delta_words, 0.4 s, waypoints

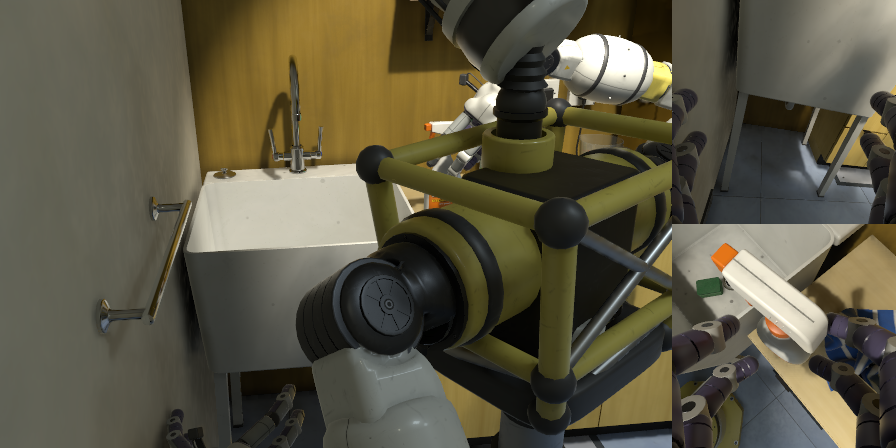R 288 502 1588, -46 83 32, 57 0 82, 97, tips 29 -65 234, 29 57 235, -29 45 235, -29 -47 236. L -221 848 1030, 4 7 100, 97 -25 -3, 202, tips 29 117 235, 29 -117 234, -29 -117 234, -29 117 234. Camera 1474, -1 39 92, 100 3 0

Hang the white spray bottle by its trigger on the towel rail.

R right 1 down 6 away 2 ccw 5 tipleft 2 close 17t500508500i500492499m500503498r500498498 L right 0
